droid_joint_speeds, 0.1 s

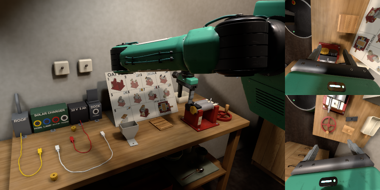R joints 91 44 -99 95 -90 82 -75, 621 -243 1107, -1 0 -100, 81 59 -1, 100. L joints 74 29 -90 102 74 -85 -7, 544 73 1023, 0 0 -100, 99 16 0, 74. Torso joints 813. Base. Camera -281 598 1447, 86 -31 -40, -32 -95 3

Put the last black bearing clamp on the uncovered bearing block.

[-0.29, -0.50, -0.08, -0.48, -0.21, -0.24, 0.22, 0.09, -0.07, 0.61, 0.03, 0.26, -0.02, 0.09, -0.34, 0.33, 0.000, 0.000, 0.000, 0.00]
